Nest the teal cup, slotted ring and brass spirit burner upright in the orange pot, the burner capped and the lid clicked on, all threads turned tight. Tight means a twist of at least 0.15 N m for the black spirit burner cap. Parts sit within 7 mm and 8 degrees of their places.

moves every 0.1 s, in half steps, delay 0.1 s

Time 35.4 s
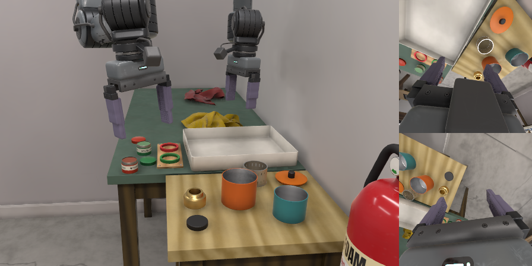C520 R474556409510599499424507435094e433515488 L529565492496600497546499411094e538520583

hold
B501495500
B505483500
B510469500
B513457500
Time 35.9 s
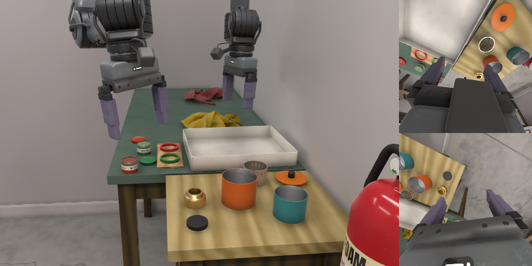C520 R470556407510599499424507435094e430515487 L525565491496600497546499411094e535520582

B515451500
B514453500
B512461500
B508474500
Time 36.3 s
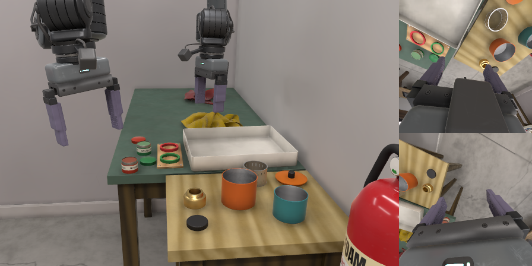C520 R449556398510599499424507435094e411515479 L504565482496600497546499411094e516520574

B503489500
hold
hold
hold
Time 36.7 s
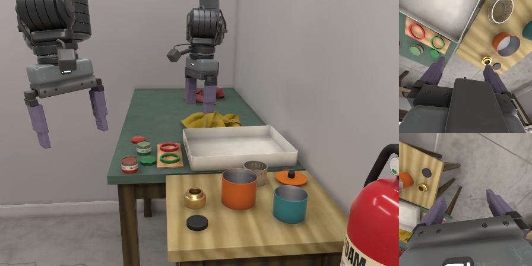C520 R445556397510599499424507435094e404515476 L500565481496600497546499411094e509520571

hold
hold
R500502500492502500500 L501500486500500500468
R499504501482506498500 L500502470
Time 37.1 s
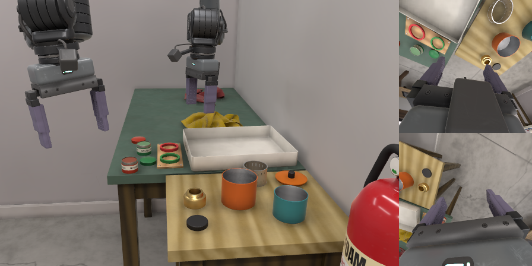C520 R445556396510599498424507435094e404515476 L500565480496600497546499411094e510520571

R494508503473510497500 L498512453501500499500
R493510504469510496500 L497526438
R494510505469510496500 L499538425
R494512508469510496500 L500546419
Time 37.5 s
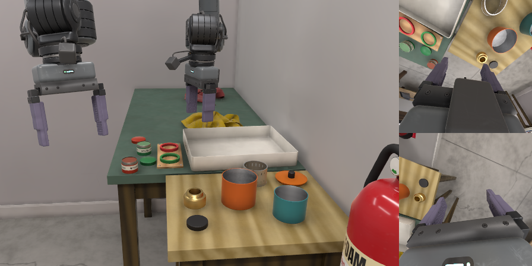C520 R444558397512597477420496440094e400520485 L500569468497600498546500411073e509525561

R492512510468510494500 L500550416500500497500
R492510510468510494500 L500552416
R492510510469510493500 L500552419
R492510510468510491500e498514581 L498554421500498500500
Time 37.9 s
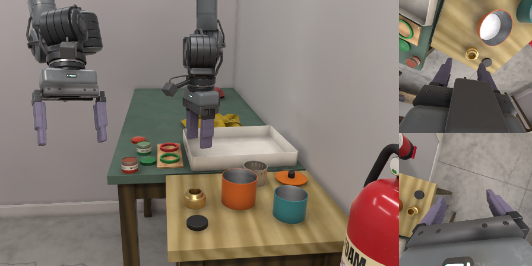C520 R443560399513588454415486449094e397526499 L500581450498600499546500411062e506529543

R494510511468510491500e496512582 L500558422
R492508510468508491500 L498558423499500499500
R494506508468508491500 L499560425
R494504508468508491500 L501562429500500497500
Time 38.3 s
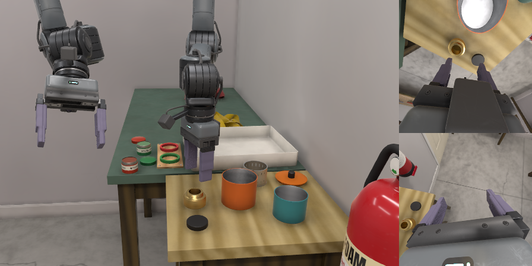C520 R441562402515573433411481459094e396528516 L499594433499600499546500411062e502530525

R496502504472506493500 L499558442
R497500503478504493500 L501552456
R500500500487502495500 L500542473
R500500500 L499528487500500500500
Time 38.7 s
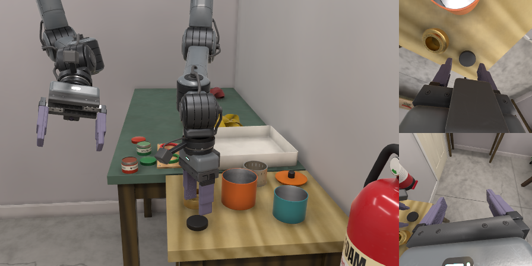C520 R440562403515558420408479467094e394528527 L499606421500600500547500412062e500527509

L500514494
L501504499
hold
hold
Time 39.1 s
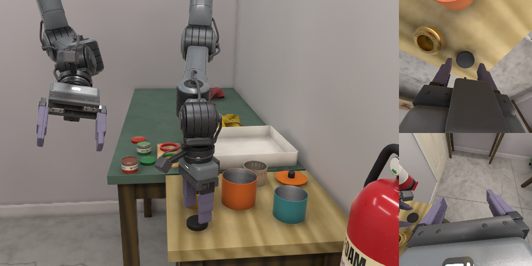C520 R440562402515557420408479467094e394528527 L499609420500600500546500411062e499525505

L500506500
L500514500
L500522500
L500528500
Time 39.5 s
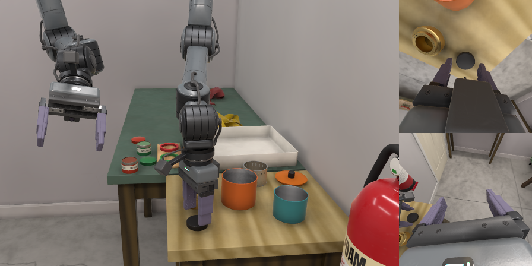C520 R440562402515557420408479467094e394528527 L499611420500600500547500411062e499525505

L500528500
L500524500
L500516500
L500508500
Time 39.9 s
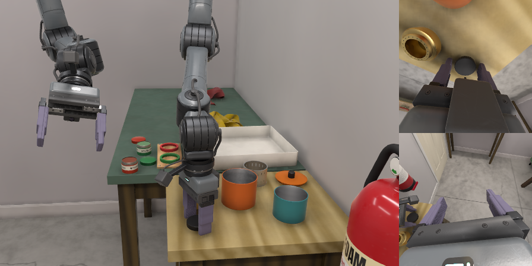C520 R440562402515557420408479467094e394528527 L499617420500600500547500411062e498524502

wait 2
L500506500500500500460
L500506500500500500460
L500506500500500500460
L500506500500500500460
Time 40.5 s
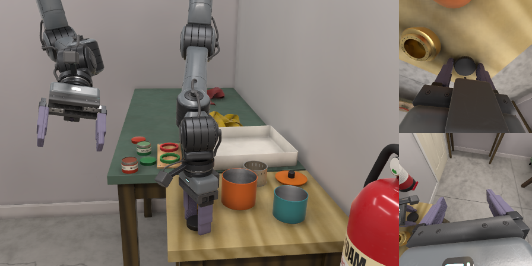C520 R440562402515557420408479467094e394528527 L499617420500600500547500412049e498524502

L500506503500500500490
L500506503500500500490
L500506503500500500490
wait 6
L498494504500490500500
L498480507500478500500
L498462513500468500500e499510531
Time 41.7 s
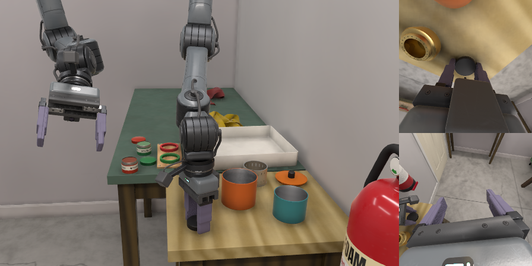C520 R440562402515557420408479467094e394529527 L499616420500600500549500413047e498524502

L499452523500464500500
L499450541500464500500
L496450552500462500500
L494458562501462499500
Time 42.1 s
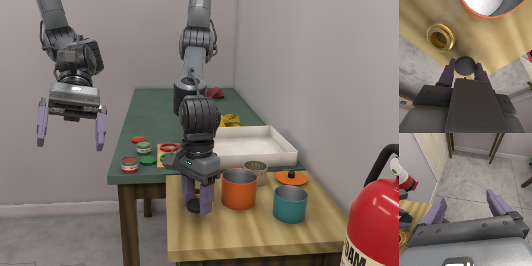C520 R440562402516557420408479467094e394529527 L499607425500600499570500428047e497527512

L495472566503462500500
L496494561501462501500
L496512549500464500500
L496522528501468499500
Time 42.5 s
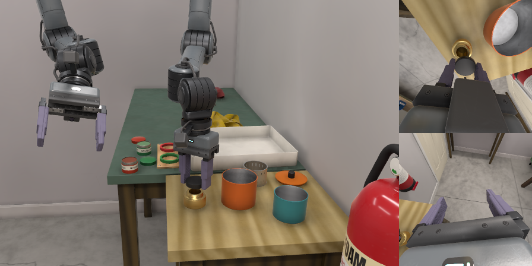C520 R440562402516557420408479467094e394528527 L498600439500600500588500452047e498529526

L498522510501474499500
L501512501500486500500
hold
hold
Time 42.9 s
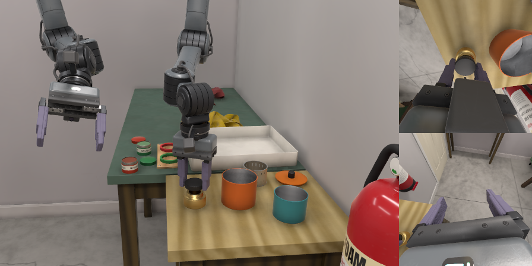C520 R440562402515557420408479467094e394528527 L497604442500600500595500469047e495529528

hold
hold
Le507500505
hold
L500500500500496500500e510502505
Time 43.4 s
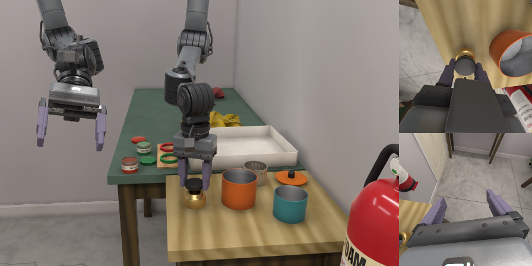C520 R440562402515557420408479467094e394528527 L497604443500600500595500469047e496529528

L499500499500462500500
L501500499500424500500
L499500499500408500500
L499500501500410500500
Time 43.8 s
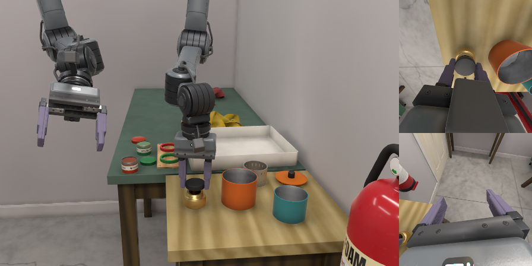C520 R440562402515557420408479467094e394529527 L498604442500600500600500498047e494529527

L500504500500442500500
L499510499501478499500
L501516499
L501520499
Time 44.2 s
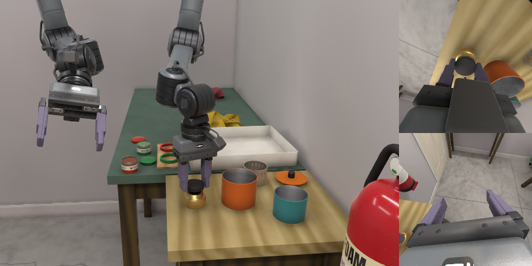C520 R440562402515557420408479467094e394529527 L497606442500600500591500542047e489528524

L500516500e497498503
L500508500499504501500e504500507
L500506503500516500500e503502506
L497508503500532500500
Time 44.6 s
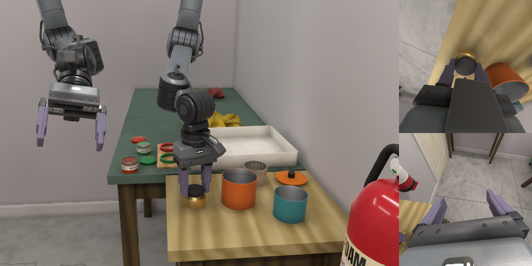C520 R440562402515557420408479467094e394528527 L498609442500600500591500541047e488528524

L498508504500562500500
L501508504500592500500
L501508504500606500500
L500508506500608500500
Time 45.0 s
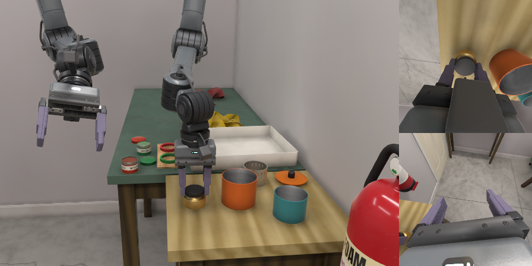C520 R440562402515557420408479467094e394529527 L497609442500600500600500497047e492529526

L500508506500608500500e539504516
L500508506500610500500
L501508504500610500500
L501508504500610500500
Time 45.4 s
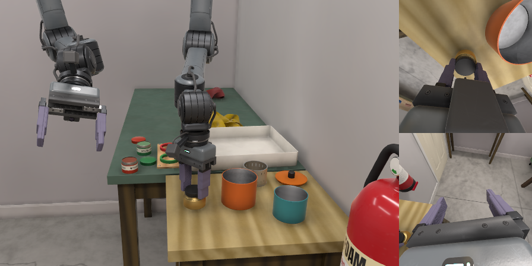C520 R440562402516557420408479467094e394528527 L497609442500600500566500425047e500530529

L501508504500608500500
L501508504500608500500
L501508504500610500500
L501508504500610500500e538498485
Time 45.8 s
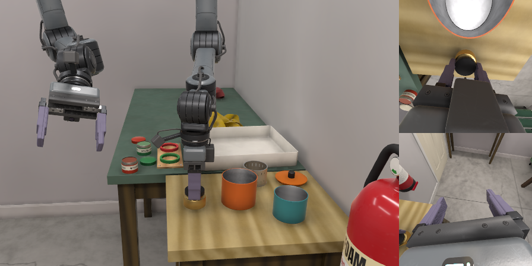C520 R440562402515557420408479467094e394528527 L497609442500600500490500400047e506530529

L501508504500608500500e542496481
L501508504500608500500
L501508504500610500500
L500508503500610500500
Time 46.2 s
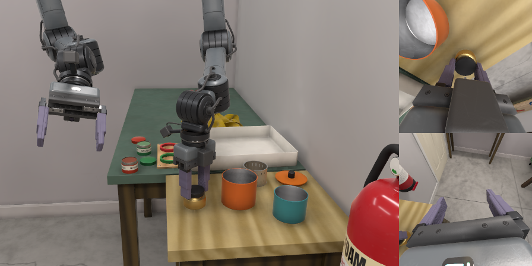C520 R440562402515557420408479467094e394528527 L497609442500600500421500439047e514529525

L500508503500610500500
L501508504500610500500
L501508504500608500500
L501508504500608500500
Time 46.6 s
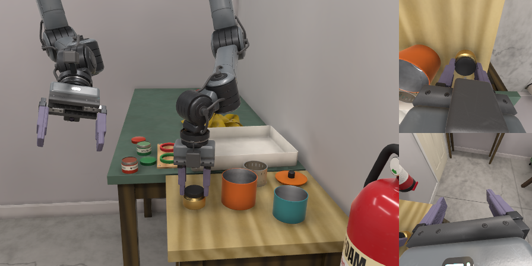C520 R440562402515557420408479467094e394528527 L497609442500600500402500517047e523527518

L501508504500610500500
L501508504500610500500
L501508504500610500500
L501508504500608500500
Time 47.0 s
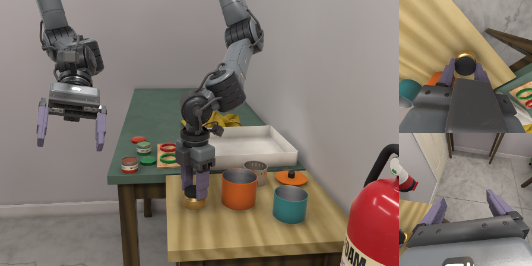C520 R440562402515557420408479467094e394528527 L497609442500600500446500584047e533521509

L501508504500610500500
L501508504500610500500
L501508504500608500500
L503508506500606500500
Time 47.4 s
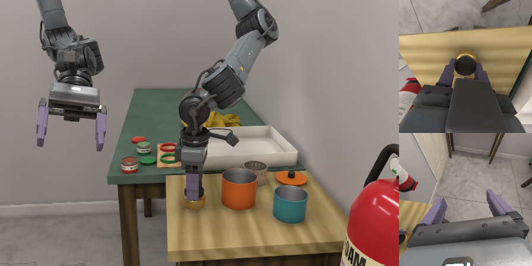C520 R440562402515557420408479467094e394528527 L497609442500600500525500597047e540515501

L501506504500582500500
L501502504500552500500
L498502504500528500500
hold
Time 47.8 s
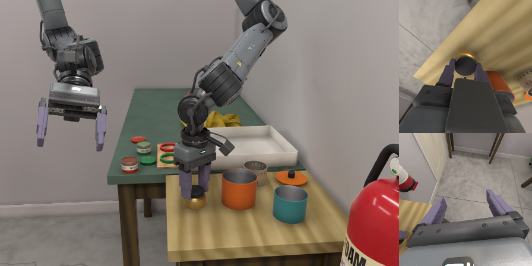C520 R440562402515557420408479467094e394529527 L498609442500600500575500566047e543511495

L500502500
hold
L500502500500500500510
L500502500500500500508
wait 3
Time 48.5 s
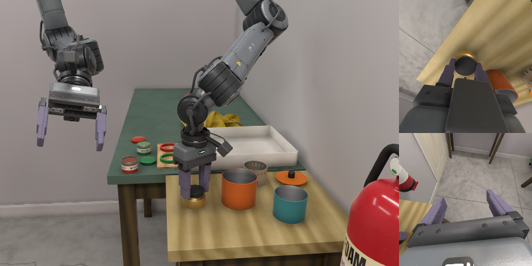C520 R440562402515557420408479467094e394528527 L497609442500600500578500562047e543510495

hold
L500500500500496500500
L500500500500460500500
L500498500500420500500
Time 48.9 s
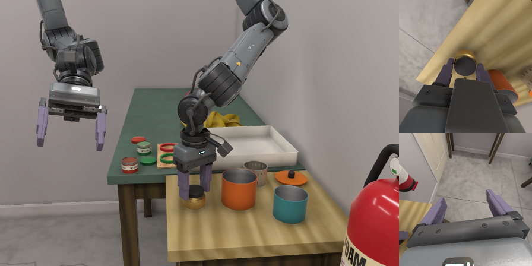C520 R440562402515557420408479467094e394528527 L497609442500600500577500563055e543511495

L499498501500402500500
L500500500500398500500
L500500500500396500500
L500500500500398500500
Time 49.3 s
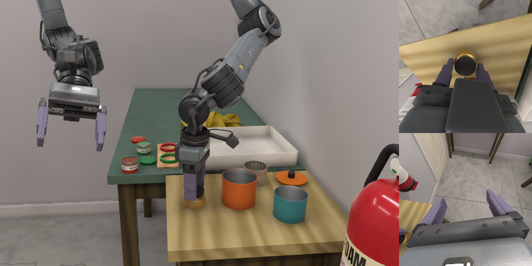C520 R440562402515557420408479467094e394528527 L497609442500600500519500598055e540515501

L500500500499398499500
L499500499499396499500
L500500500500398500500
L500500500500398500500
